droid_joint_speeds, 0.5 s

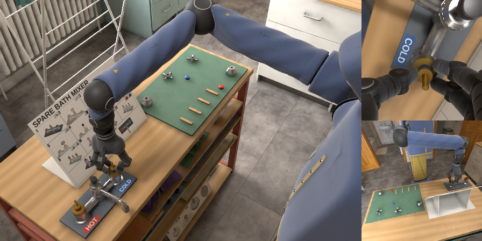R joints 99 7 -100 88 -81 9 155, 759 135 97, 0 0 -100, 96 28 0, 18, tips 0 -16 176, 15 25 178, -15 24 178. Torso joints 689. Base. Camera 175 694 1192, 33 -58 -74, -88 -48 -1

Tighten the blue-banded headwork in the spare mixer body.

[0.08, -0.01, -0.12, 0.03, 0.12, 0.06, -0.09, 0.85, 0.000, -0.028, 0.010, 0.000, 0.027, 0.007, 0.000, 0.025, 0.006, 0.002, 0.000, 0.000, 0.000]
